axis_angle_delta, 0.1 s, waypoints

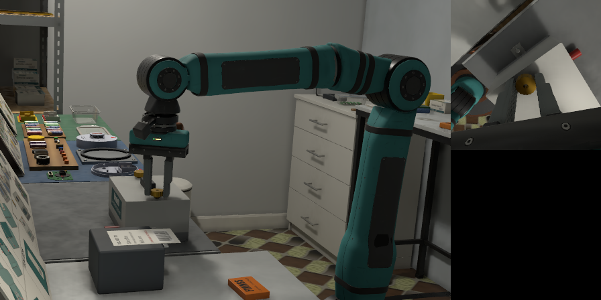R 539 91 107, 0 0 -100, 95 -30 0, 26. Base. Camera 708 1407 465, -22 -95 -20, -98 21 6

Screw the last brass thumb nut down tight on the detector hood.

position: 0.1 0.0 0.1; rotation: 0.00 0.00 -1.00 48.9; gripper: 2.0
base: 0.0 0.1 0.0
